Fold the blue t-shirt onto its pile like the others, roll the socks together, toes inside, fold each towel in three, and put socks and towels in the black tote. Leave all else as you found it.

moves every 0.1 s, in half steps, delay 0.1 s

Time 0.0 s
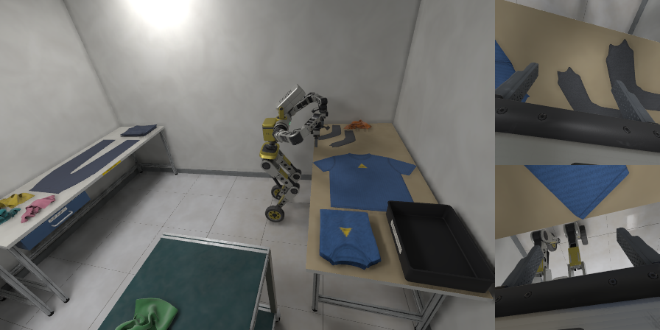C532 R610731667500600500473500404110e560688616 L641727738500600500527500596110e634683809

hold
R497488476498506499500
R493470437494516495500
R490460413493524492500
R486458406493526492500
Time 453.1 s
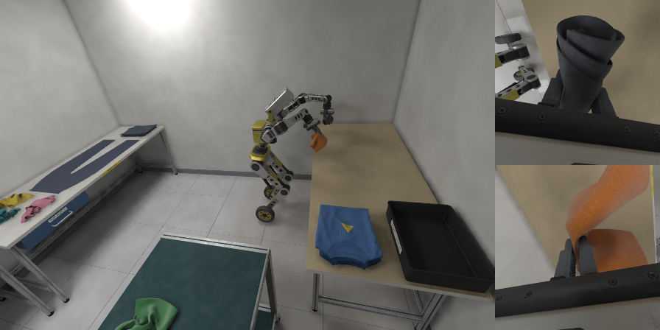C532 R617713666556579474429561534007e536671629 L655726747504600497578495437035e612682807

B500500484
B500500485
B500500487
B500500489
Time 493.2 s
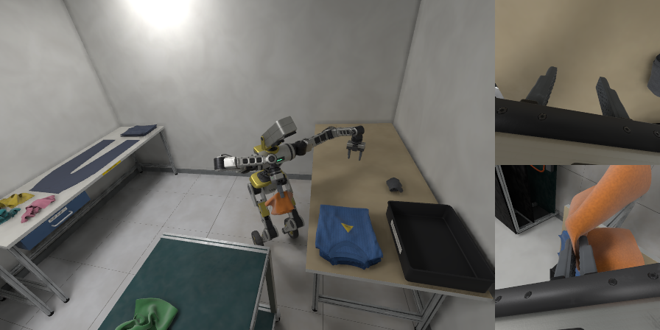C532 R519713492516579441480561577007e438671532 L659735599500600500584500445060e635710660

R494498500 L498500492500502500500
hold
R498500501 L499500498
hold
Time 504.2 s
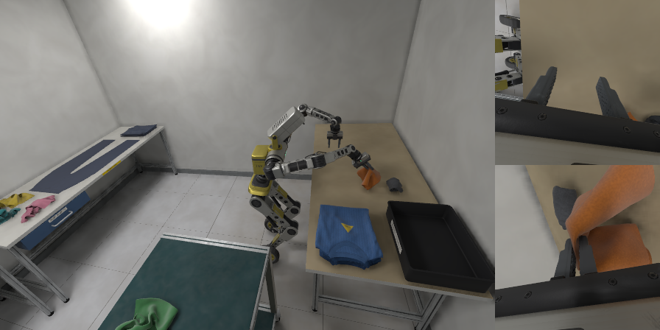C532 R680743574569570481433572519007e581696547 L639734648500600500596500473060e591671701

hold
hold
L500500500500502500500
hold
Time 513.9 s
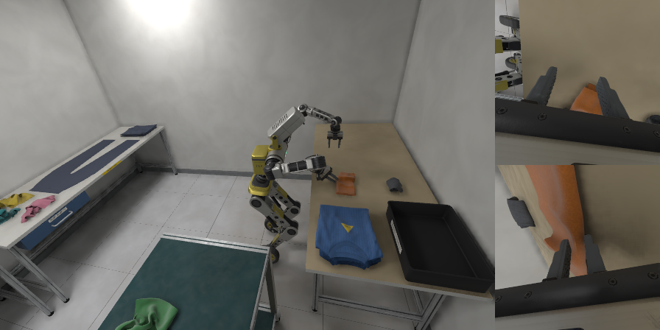C532 R628770590577561479442579516021e580696543 L639735648500600500596500473060e591671701

R474472496506500521500e482464474
R481470491508500525500
R492466481507500529500
R503462474508502533500
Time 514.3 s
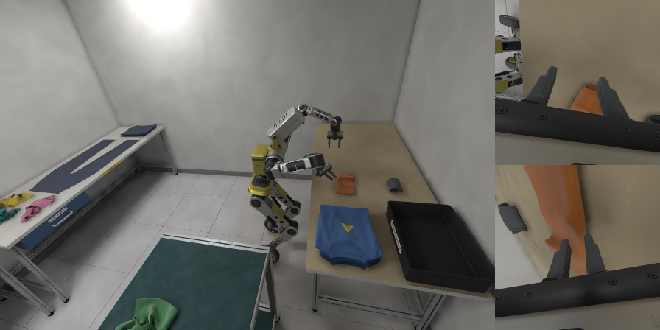C532 R623764588565574482429568520021e576689537 L639734648500600500596500472060e591671701

R505460475510502533500
R505458475510500533500
R503458476511500534500
R503458474511500534500
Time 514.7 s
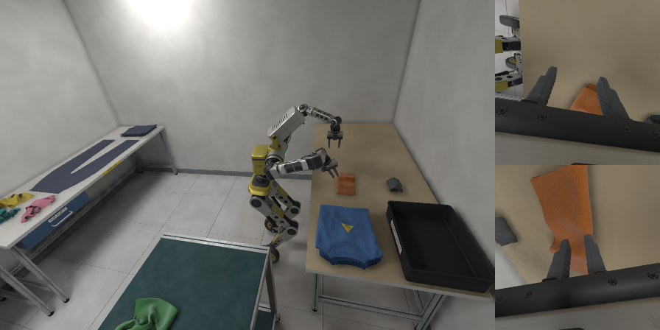C532 R624755582545588487415547524021e571684528 L639735648500600500596500472060e591671701

R501458475510500533500
R500468481508500527500
R500484494
hold
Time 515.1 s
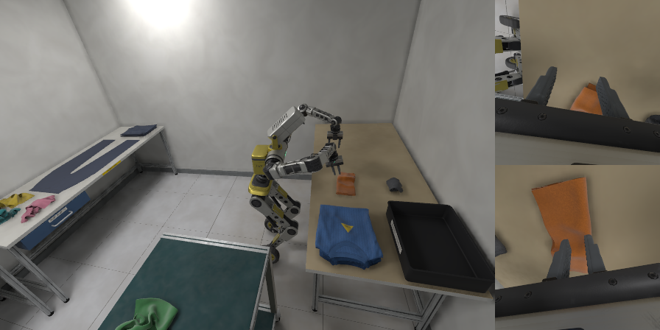C532 R624747578525597493407526527021e568684524 L639734647500600500596500473060e591671701

R500500500
hold
R504502501502506499478
R511506501505520503500
R516510504507532504500
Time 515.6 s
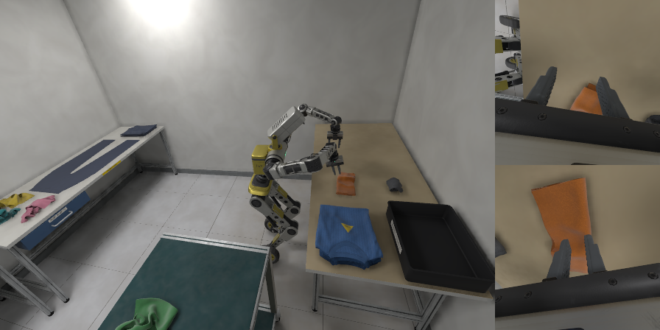C532 R625747578525597493408526528016e568685524 L639734647500600500596500473060e591671701

R518512505507534502500
R518510503507534502500
R518510503509534501500e509502516
R518510503509534501500
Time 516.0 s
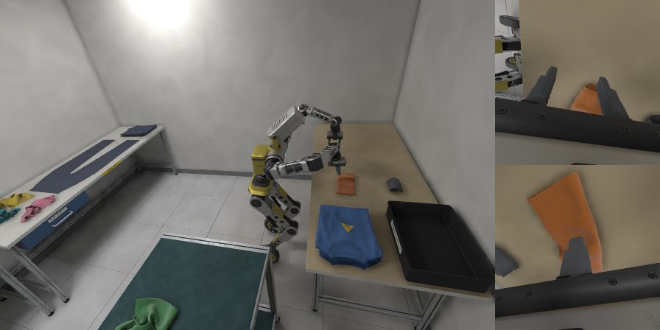C532 R628749579521598493417522551000e571686528 L639734648500600500596500473060e591671701

R518510503509534501500
R516510505509534503500
R518510505507534504500
R518510505507534502500
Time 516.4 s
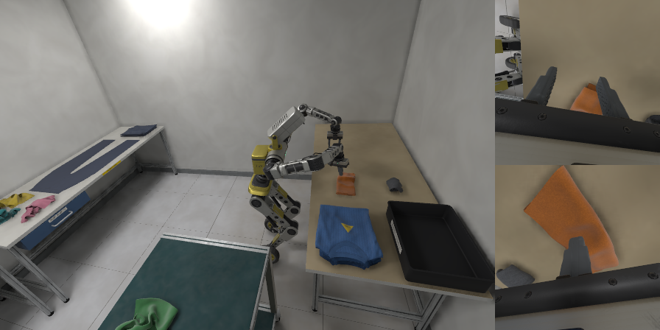C532 R632752580517598495432516572000e573688531 L639734647500600500596500472060e591671701

R516510504509534501500
R516510504509534501500
R518510503507534502500
R518510505507534502500
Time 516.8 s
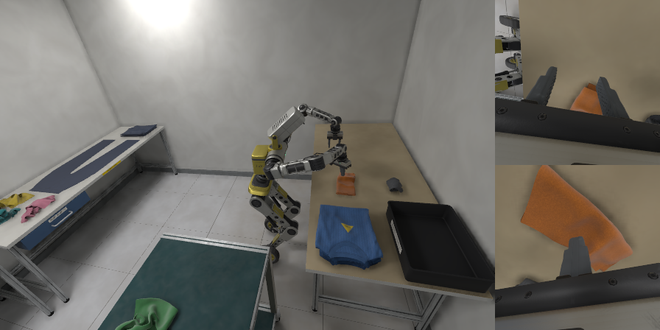C532 R636754581514599497453510588000e575690534 L639734647500600500596500472060e591671701

R518510505509534501500
R518510505509534501500
R518510503509534503500
R516514504509534503500
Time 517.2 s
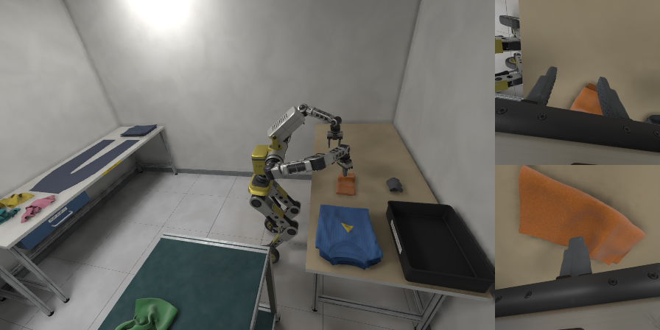C532 R640756582512599499477504597000e577693537 L639734647500600500596500472060e591671701

R516522504507534502500
R516530504507534502500
R516532504509534501500
R515530502509534501500
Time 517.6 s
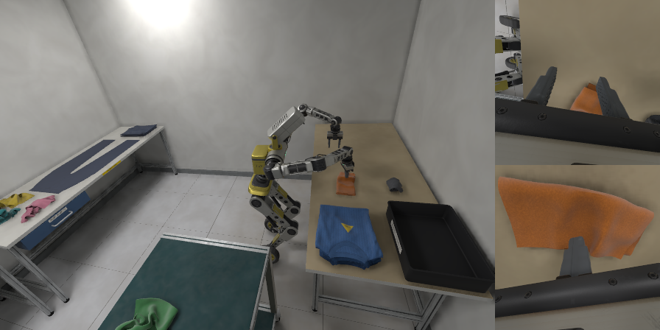C532 R643760583510600502502497600000e579696540 L639734648500600500596500472060e591671701

R515530502507534502500
R513528502507526502500
R506524500504512501500
R501518498
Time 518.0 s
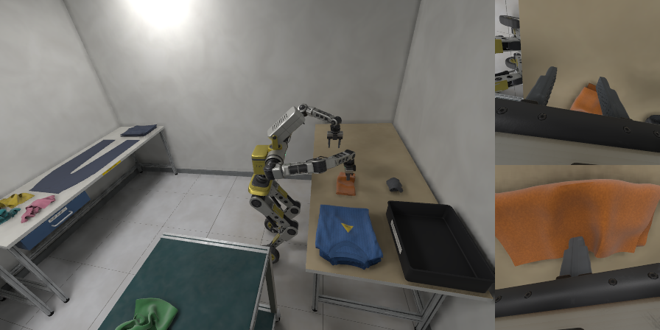C532 R646767583509599506526492596000e581701542 L639734648500600500596500473060e591671701

R499518498
R500518500
R500518500
R500516500
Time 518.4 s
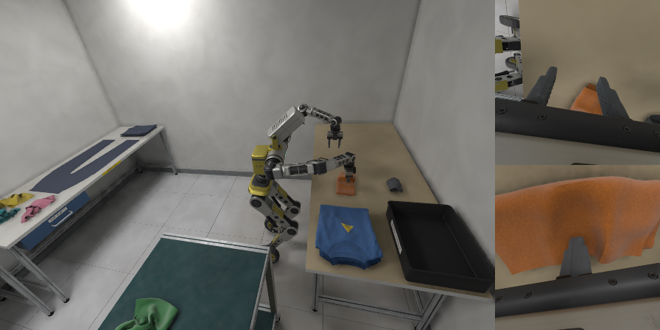C532 R646771583509599507527491596000e581703541 L639734648500600500596500472060e591671701

R500518500
R500514500
hold
hold
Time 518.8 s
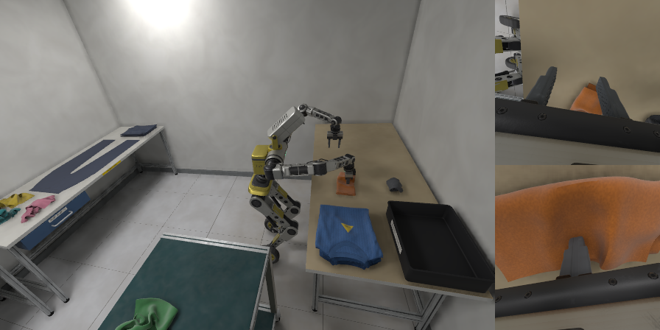C532 R646774583509599507527491596000e581705541 L639734648500600500596500472060e591671701

R501502504500500500540 L500500500
R502502508500500500540
R502500508498500501537
R502502508
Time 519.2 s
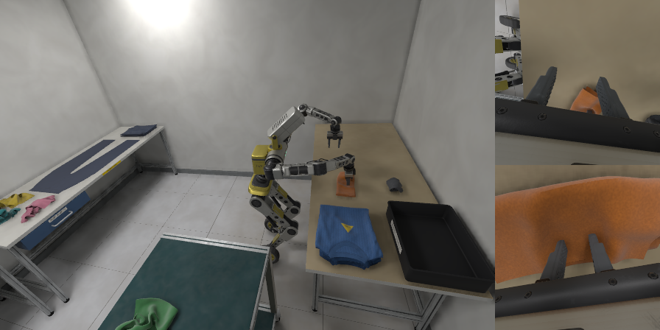C532 R647774584509599507527491596039e582705542 L639734648500600500596500472060e591671701

hold
hold
hold
R502500506502500499540
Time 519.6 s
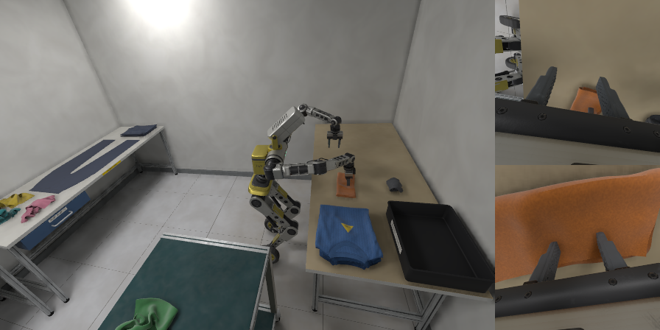C532 R647774584509599506527492596055e582705544 L639734648500600500596500472060e591671701

R501500510502500499540
R502500508500500500525
R502500508
hold
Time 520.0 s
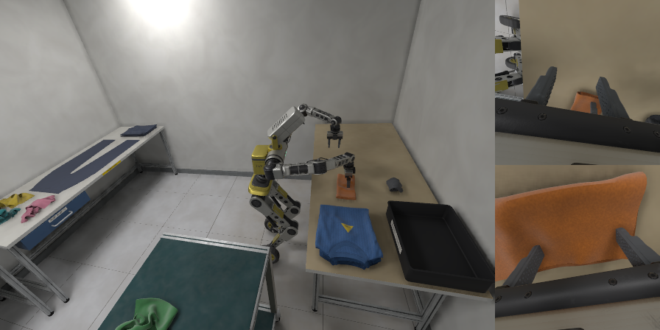C532 R647773586509599506527492596110e582705545 L639734648500600500596500473060e591671701

R501502504
hold
hold
R501488502502500499490
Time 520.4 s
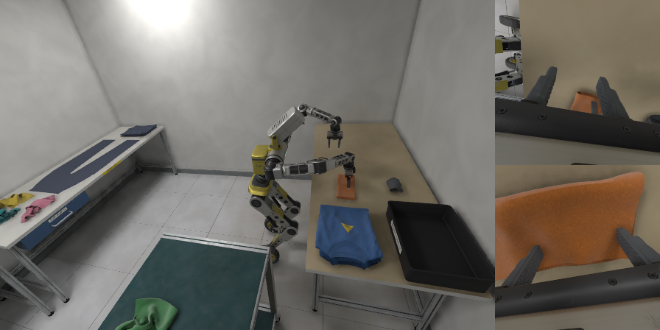C532 R648773586509599506527492596110e582705546 L639734648500600500596500472060e591671701

R501472502502500499490
R500464500502500499460
R500464500500500500460
R500464500500500500480
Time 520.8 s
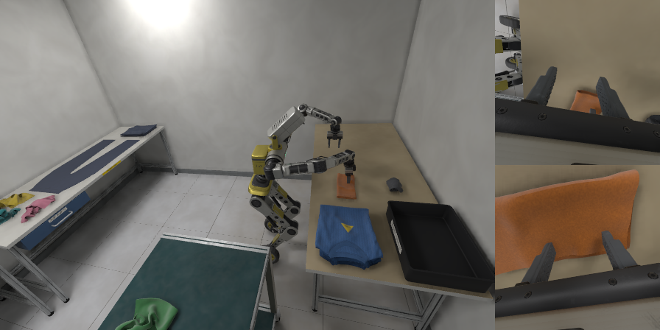C532 R647767587510599506527491596060e582703545 L639734648500600500596500473060e591671701

R498466499500498500500
R488466483493488498500
R481466464486476494500e483458472
R476466455483472493500
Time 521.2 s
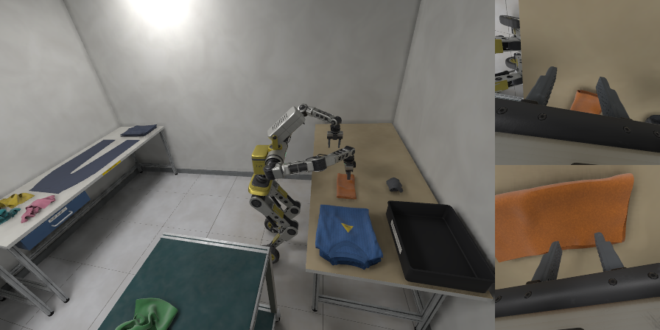C532 R646760584511599503521495598050e581698544 L639734648500600500596500473060e591671701

R476466455481470493500
R476466457481470493500
R476466457481470493500
R476466457483470493500
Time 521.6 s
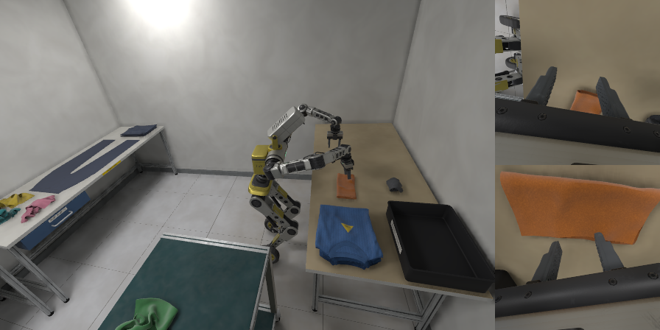C532 R641752575517598493499507600050e576689536 L639734648500600500596500472060e591671701

R476466457483472493500
R476466457483472491500
R477464459481470491500
R477464459481470493500
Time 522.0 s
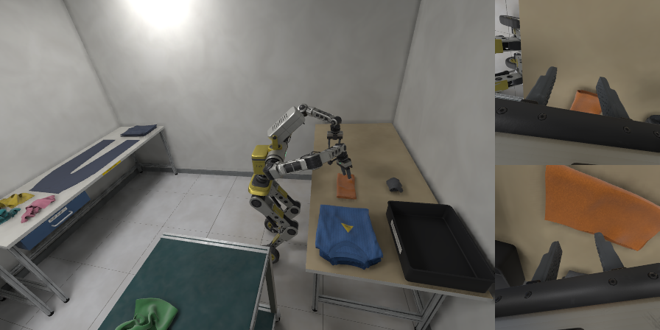C532 R636745565526595485478521595050e569682527 L639734648500600500596500472060e591671701

R479464458481472493500
R479466458483472493500
R477466459483472493500
R477466459481470493500
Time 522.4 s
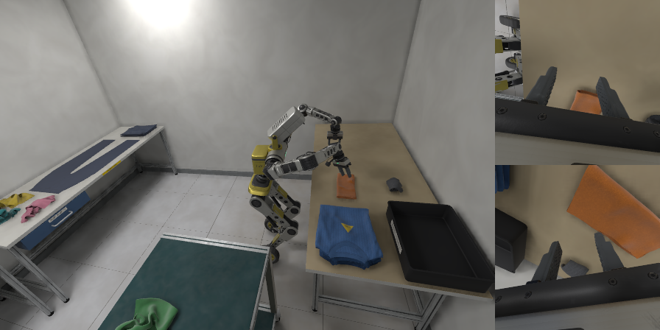C532 R631737556536591479460535585050e561678520 L639734648500600500596500472060e591671701

R477464459481470493500
R477464459483472493500
R478464461483472493500
R479464460481472493500e448492468
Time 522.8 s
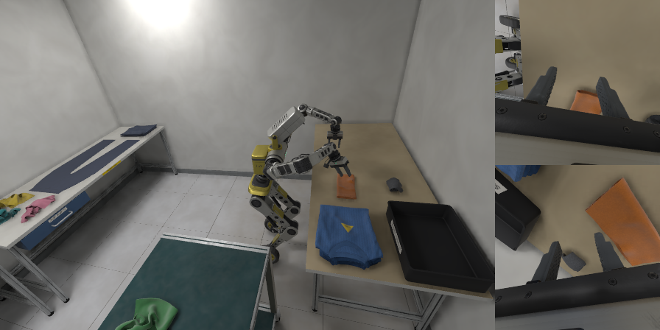C532 R626729547546585476446549568050e551675512 L639734648500600500596500472060e591671701

R479464460481470491500e444496467
R478464461483470491500
R478466461483472493500
R478464461483472493500
